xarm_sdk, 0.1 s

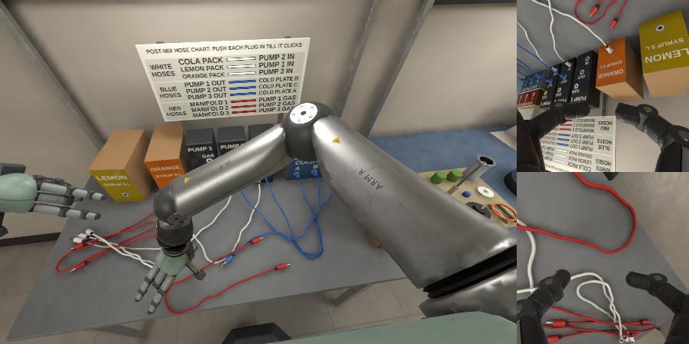R 349 199 99, -8 24 -97, -77 60 21, 61, tips 0 -47 144, 23 102 129, 0 32 132, -23 103 129. L 492 390 333, 55 -39 -74, 57 82 0, 25, tips 0 22 129, 23 -101 130, 0 -21 130, -23 -101 131. Base. Camera 132 -6 739, 66 -9 -74, -13 -99 0
right.set_servo_cartesian([349.3, 199.0, 98.5, 167.6, 7.9, -129.9])
right.set_gripper_position(410)
right.move_thumb(0.0, -46.8, 144.4)
right.move_index(23.0, 102.4, 129.1)
right.move_middle(0.0, 31.7, 132.4)
right.move_ring(-23.0, 102.5, 129.0)
left.set_servo_cartesian([491.7, 390.5, 332.7, -179.6, 42.1, 145.2])
left.set_gripper_position(170)
left.move_thumb(0.0, 22.1, 128.7)
left.move_index(23.0, -101.2, 130.5)
left.move_middle(0.0, -20.8, 130.3)
left.move_ring(-23.0, -101.0, 130.7)
base.move(0.0, 0.0, 0.0)

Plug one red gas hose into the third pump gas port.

right.set_servo_cartesian([351.5, 192.2, 97.4, 168.7, 9.5, -120.2])
right.set_gripper_position(302)
right.move_thumb(0.0, -37.8, 134.7)
right.move_index(23.0, 102.9, 128.9)
right.move_middle(0.0, 23.3, 130.7)
right.move_ring(-23.0, 102.8, 128.6)
left.set_servo_cartesian([491.8, 390.5, 332.7, -179.6, 42.1, 145.1])
left.set_gripper_position(169)
left.move_thumb(0.0, 22.0, 128.7)
left.move_index(23.0, -102.4, 129.4)
left.move_middle(0.0, -21.2, 130.5)
left.move_ring(-23.0, -103.6, 128.2)
base.move(0.0, -0.1, 0.0)
